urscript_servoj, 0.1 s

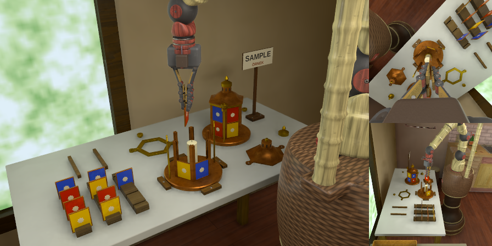R joints -32 0 31 104 0 44 -106, 436 254 1042, 1 1 -100, 66 75 1, 3. Torso joints 257. Base. Camera -402 743 1444, 78 -45 -43, -52 -86 -5
servoj([-0.5589, -0.0082, 0.5401, 1.8199, 0.0001, 0.7734, -1.8580])
rq_move(250)
set_torso([0.257])
set_base([0.000, 0.000, 0.0000])

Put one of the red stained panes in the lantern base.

servoj([-0.5068, -0.0789, 0.5715, 1.9166, -0.0089, 0.7274, -2.0423])
rq_move(255)
set_base([0.000, 0.000, -0.0001])
